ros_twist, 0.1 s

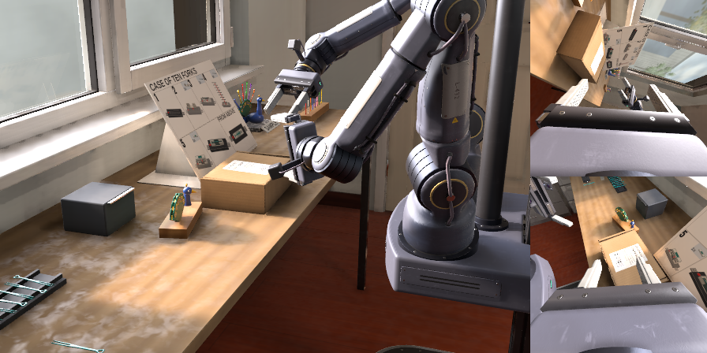R 477 -75 200, 23 79 -57, 96 -28 0, 64. L 380 183 188, 69 -71 -14, 21 1 98, 110. Base. Camera -41 1397 553, 34 -89 -32, -94 -35 -1

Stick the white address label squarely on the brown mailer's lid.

right_twist: {linear: {x: -0.004, y: -0.032, z: 0.037}, angular: {x: -0.01, y: 0.00, z: 0.04}}
right_gripper: {position: 0.104}
left_twist: {linear: {x: 0.000, y: 0.000, z: 0.000}, angular: {x: 0.00, y: 0.00, z: 0.00}}
left_gripper: {position: 0.110}
cmd_vel: {linear: {x: 0.000, y: 0.000}, angular: {z: 0.00}}
